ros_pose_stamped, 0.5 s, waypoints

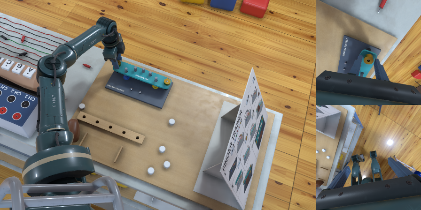R 335 -109 327, 0 0 -100, 0 -100 0, 110. L 328 721 90, 15 -7 -99, 50 87 1, 35. Base. Camera 150 -115 1217, 21 45 -87, 95 -31 7
right_pose: {position: {x: 0.3351, y: -0.1089, z: 0.3274}, orientation: {x: -1.000, y: 0.001, z: 0.001, w: 0.001}}
right_gripper: {position: 0.1100}
left_pose: {position: {x: 0.3283, y: 0.7213, z: 0.0896}, orientation: {x: 0.256, y: 0.963, z: -0.016, w: 0.081}}
left_gripper: {position: 0.0349}
base: {forward: 0.0000, left: 0.0000, turn_left: 0.000}

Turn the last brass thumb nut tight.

right_pose: {position: {x: 0.3351, y: -0.1088, z: 0.3276}, orientation: {x: -1.000, y: 0.001, z: 0.001, w: 0.001}}
left_pose: {position: {x: 0.3286, y: 0.7224, z: 0.0888}, orientation: {x: -0.007, y: 0.997, z: 0.004, w: 0.075}}
left_gripper: {position: 0.0353}
base: {forward: 0.0000, left: -0.0001, turn_left: 0.000}
